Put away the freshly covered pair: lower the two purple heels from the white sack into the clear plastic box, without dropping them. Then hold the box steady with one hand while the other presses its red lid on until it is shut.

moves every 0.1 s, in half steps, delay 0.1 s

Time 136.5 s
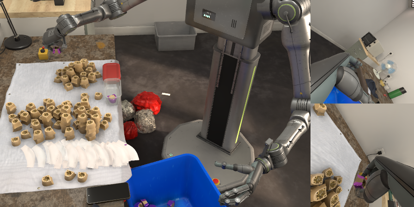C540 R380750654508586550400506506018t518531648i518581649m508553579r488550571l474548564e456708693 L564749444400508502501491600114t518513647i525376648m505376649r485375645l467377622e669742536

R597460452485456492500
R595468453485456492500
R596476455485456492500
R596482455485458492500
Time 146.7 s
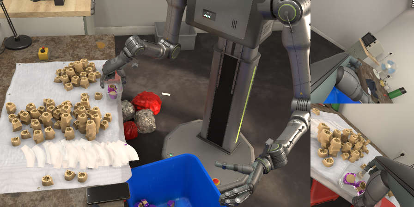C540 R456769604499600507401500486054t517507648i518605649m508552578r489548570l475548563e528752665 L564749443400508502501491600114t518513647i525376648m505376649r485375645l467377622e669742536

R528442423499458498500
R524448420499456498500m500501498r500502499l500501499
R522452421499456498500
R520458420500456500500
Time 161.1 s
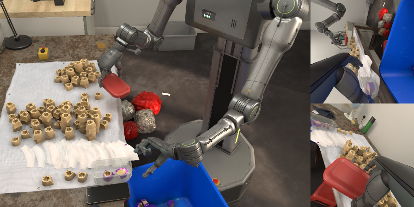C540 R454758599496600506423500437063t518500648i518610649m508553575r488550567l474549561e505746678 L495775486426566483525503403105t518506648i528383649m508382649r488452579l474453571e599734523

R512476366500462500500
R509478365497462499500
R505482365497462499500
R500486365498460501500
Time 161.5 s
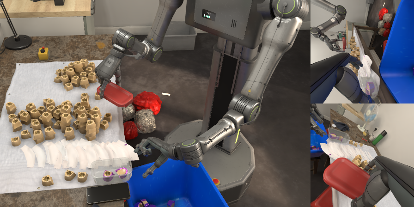C540 R456753572495600505441501419063t518500648i518610649m508553575r488550567l474549561e503748653 L495775486426566483525503403105t518506648i528383649m508382649r488452579l474453571e599734524

R496494365498460501500
R491500365498458501500
R487506365497458499500t502515501i500486501r500501499l500501500
R483510366497456499500
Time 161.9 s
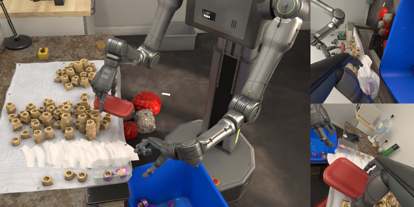C540 R455752551494600504459501409063t518500648i518610649m508553575r488550567l474549561e499745633 L495775486426566483525503403105t518506648i528383649m508382649r488452579l474453571e599734524

R479512368498456501500
R479512371496458502500
R480512383496462502500
R483510399496468500500
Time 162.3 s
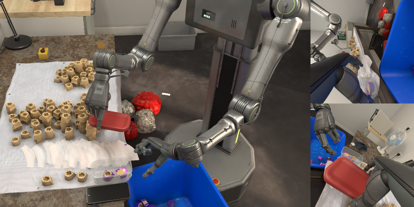C540 R452754528494600502485501401063t519500648i518610649m508553575r488551566l474550561e491736616 L495775486426566483525503403105t518506648i528383649m508382649r488452579l474453571e599734524

R487508426497476499500t500514501
R491506449497482499500
R494502474
hold
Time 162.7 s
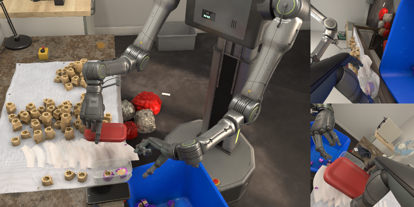C540 R449756509494600500505501400063t519500648i518610649m508553575r488551566l474550561e486728605 L495775485426566483525503403105t518506648i528383649m508382649r488452579l474453571e599734524

hold
hold
hold
hold
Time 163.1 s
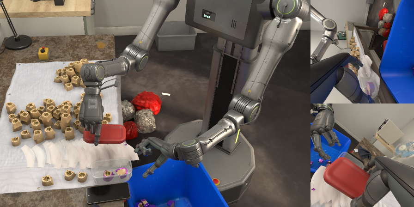C540 R448756508494600499507500400063t519500648i518610649m508553575r488551566l474550561e485727604 L495775486426566483525503403105t518506648i528383649m508382649r488452579l474453571e599734524

Rt499514501
hold
R501498502
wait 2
R507500488501498502500
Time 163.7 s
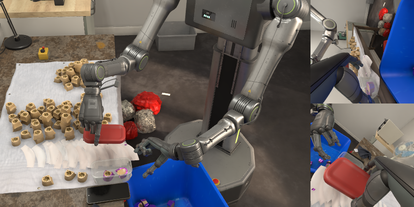C540 R448757508494600499507500400063t517500648i518610649m508553575r488551566l474550561e485727605 L495775486426566483525503403105t518506648i528383649m508382649r488452579l474453571e599734524

R512504470
R523508445504494503500
R527510427504494503500
R532510414504492505500
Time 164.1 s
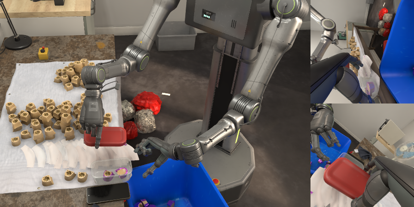C540 R449758504493600500508501400063t517500648i518610649m508553575r488551566l474550561e486726601 L495775486426566483525503403105t518506648i528383649m508382649r488452579l474453571e599734524

R534512409504492505500
R534512409504492505500
R532514414502492504500
R527520430502494504500
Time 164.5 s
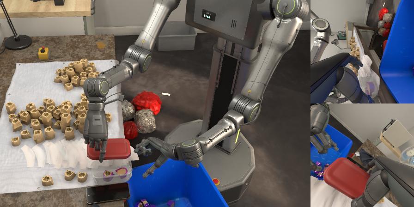C540 R454760490491600503512504401063t517500648i518610649m508553575r488551566l474550561e489717587 L495775485426566483525503403105t518506648i528383649m508382649r488452579l474453571e599734524

R521528450
R511534473499498503500
R506536488
R502532499
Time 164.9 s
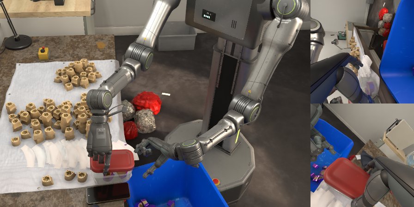C540 R458765478490599505516506401063t517500648i518610649m508553575r488551566l474550561e491709578 L495775485426566483525503403105t518506648i528383649m508382649r488452579l474453571e599734524

R501522502
R494512501499500498500
R485506501
R482502500500500496500
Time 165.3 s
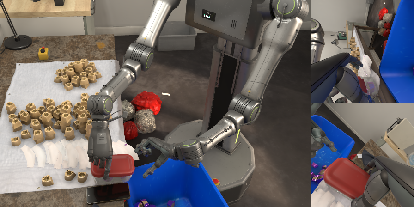C540 R458770477489599504516506401063t517500648i518610649m508553575r488551566l474550561e491708577 L495775486426566483525503403105t518506648i528383649m508382649r488452579l474453571e599734524

R490506502501500493500
R496508502500500491500
R500510504500500491500
R499508512499500494500
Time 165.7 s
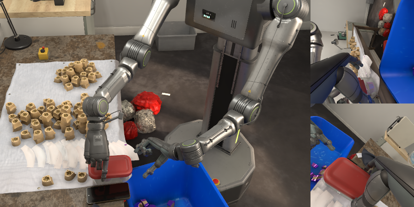C540 R456772476493600505516506402063t517500648i518610649m508553575r488551566l474550561e487703575 L495775485426566483525503403105t518506648i528383649m508382649r488452579l474453571e599734524

R498502519498500496500
R499502521494500496500
R500502518489500496500
R502504513488500494500
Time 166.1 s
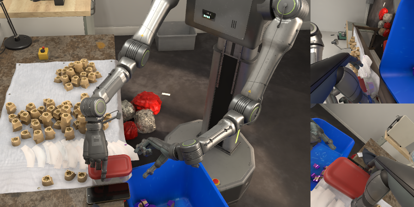C540 R455773478496600504517505402063t517500648i518610649m508553575r488551566l474550561e486704576 L495775485426565483525504403105t518506648i528383649m508382649r488452579l474453571e599734524

R501504506488500494500
R502504504493500494500
R502502504496500495500t500511501i501489501
Rt500504500i500496500
